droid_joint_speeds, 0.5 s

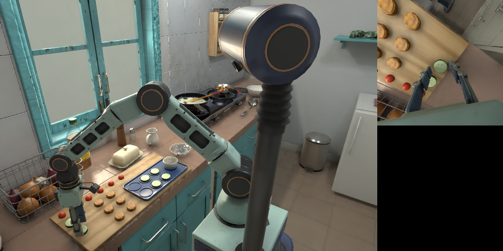R joints -24 42 13 88 -11 51 -6, 492 305 48, 0 0 -100, -74 67 0, 55. Torso joints 319. Base. Camera -209 618 750, 52 -74 -42, -82 -58 0

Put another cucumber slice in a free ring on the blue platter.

[-0.01, 0.03, -0.01, 0.00, 0.00, -0.02, 0.02, 0.60, 0.000, 0.000, 0.000, 0.000]
